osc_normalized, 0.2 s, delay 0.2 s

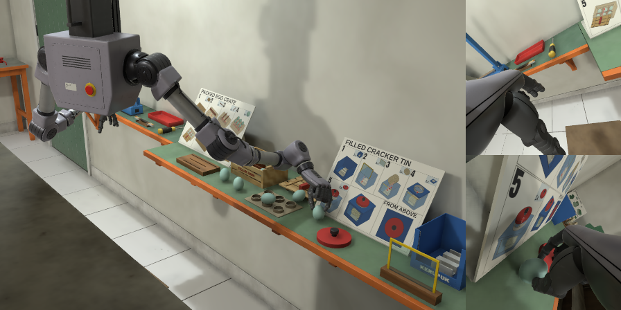R 266 -764 55, -37 -9 -93, -16 -98 16, 17, tips 14 25 124, 23 70 125, 5 44 70, -11 40 62, -27 37 57. L 487 386 113, 0 0 -100, -100 0 0, 96, tips 15 12 123, 26 -105 124, 5 -106 125, -16 -106 122, -40 -102 103. Base. Camera -1447 -1293 956, 83 43 -37, 46 -89 0

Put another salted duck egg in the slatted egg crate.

[0.104, 0.238, 0.148, 0.001, -0.004, 0.066, 0.94, 0.000, 0.000, 0.000, 0.000, 0.000, 0.000, 0.000, 0.000, -0.012, 0.000, 0.003, -0.008, 0.000, 0.000, -0.006, 0.000, 0.000, 0.000, 0.000, 0.000, 0.000, -1.00, 0.000, 0.000, 0.000, 0.000, 0.000, 0.000, 0.000, 0.000, 0.000, 0.000, 0.000, 0.000, 0.000, 0.000, 0.000, 0.000, 0.000, 0.000]
